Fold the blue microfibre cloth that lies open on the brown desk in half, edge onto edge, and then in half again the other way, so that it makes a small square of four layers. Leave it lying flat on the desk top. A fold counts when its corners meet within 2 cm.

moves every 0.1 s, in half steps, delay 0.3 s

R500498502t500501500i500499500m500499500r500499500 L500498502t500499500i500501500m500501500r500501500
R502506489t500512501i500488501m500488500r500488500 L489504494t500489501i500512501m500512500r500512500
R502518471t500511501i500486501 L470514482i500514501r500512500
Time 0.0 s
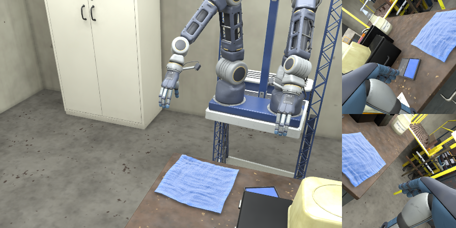C528 R500646551500600500456500410081t513490603i518589604m503590605r489590602e561553617 L598651508500600500544500590081t513510603i518411604m503411605r489410602e631552589

R502532449500498500500t500514500i500487500m500488500r500489500 L446526468500498500500t500486500i500513500m500512500r500512500
R502542430t500512500i500489500m500488500r500489500 L430534457t500488500i500511500m500512500r500512500
R504548420500498500500t500513500i500488500m500488500r500488500 L421538453t500487500i500512500m500512500r500512500
R503550418498498500500t500512500i500489500m500488500r500488500 L416540450498498500500t500487500i500511500m500512500r500512500
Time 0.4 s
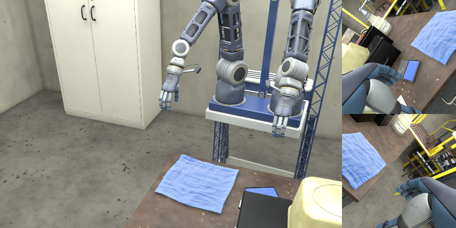C528 R500649547500600500456500410065t513500604i518577605m503579605r489579602e559553615 L593653505500600500544500590066t513500604i518423605m503421605r489421602e629552586

R503550418498498500500t500503500i500499500m500500499r500494500 L414540450t500496500i500501500m500500499r500506500
R503550418500498500500t500508499i500497499m500499499r500494500 L414540450500498500500t500492499i500503499m500501499r500505500
R503552416500496500500t500503500i500497500m500495500 L418542450500496502500t500497500i500503500m500504500r500503500
R503556418m500496500 L418546452t500496499i500505499m500504500
